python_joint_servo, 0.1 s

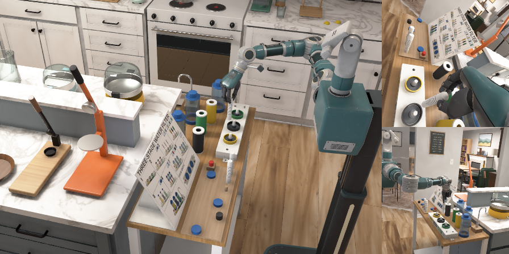R joints 36 89 -39 110 110 -57 -38, 446 -323 1077, 1 1 -100, 62 79 1, 13, tips 16 31 124, 23 60 125, 7 59 125, -10 43 56, -22 42 51. Torso joints 790. Base. Camera 415 1377 2185, 10 -79 -60, -99 -14 2
arm.servo_j([0.634, 1.550, -0.675, 1.920, 1.921, -0.989, -0.665])
arm.gripper.move(0.013)
arm.move_thumb(0.016, 0.031, 0.124)
arm.move_index(0.023, 0.060, 0.125)
arm.move_middle(0.007, 0.059, 0.125)
arm.move_ring(-0.010, 0.043, 0.056)
arm.move_little(-0.022, 0.042, 0.051)
torso.move(0.790)
base.move(0.000, 0.000, 0.000)

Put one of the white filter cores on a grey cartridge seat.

arm.servo_j([0.601, 1.679, -0.711, 1.822, 2.128, -0.985, -0.905])
arm.gripper.move(0.000)
arm.move_thumb(0.017, 0.047, 0.119)
arm.move_index(0.022, 0.053, 0.123)
arm.move_middle(0.006, 0.050, 0.121)
arm.move_ring(-0.011, 0.044, 0.055)
